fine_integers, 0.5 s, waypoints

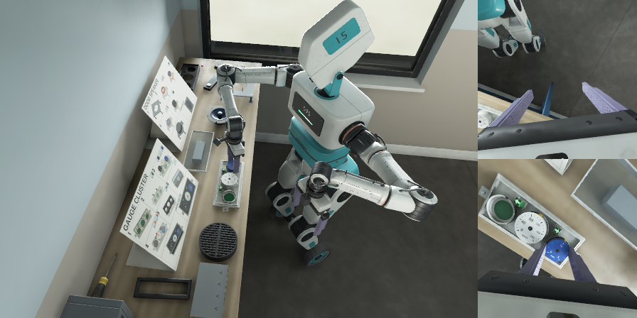R 422 -102 34, 1 0 -100, -8 -100 0, 57. L 335 330 151, 0 0 -100, 0 100 0, 128. Base. Camera 881 798 1225, -31 -58 -75, -89 45 3
42234,-10207,3387,31352,-1217,120,5655,33452,33023,15092,-19,31408,-7,12800,0,0,0

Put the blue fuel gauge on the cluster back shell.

42218,-10209,3215,31380,-1211,154,7155,33508,33050,15157,-19,31412,-5,12800,0,-1,1
